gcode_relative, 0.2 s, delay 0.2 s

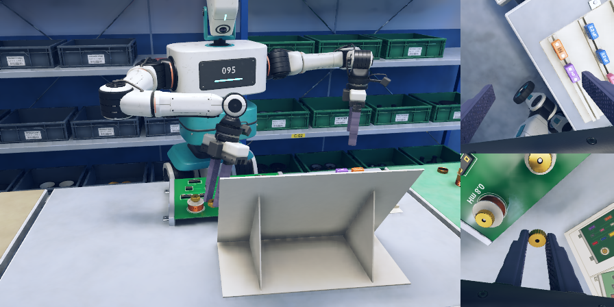R 482 -186 909, 11 -29 -95, 93 38 0, 26. L 330 390 957, 0 1 -100, 80 -60 -1, 128. Base. Camera 1311 -487 1423, -85 36 -40, 39 92 0

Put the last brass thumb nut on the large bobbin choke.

T1 G91 G1 X-3.9 Y46.8 Z0.1 A0.0 B0.0 C0.6 S0.2
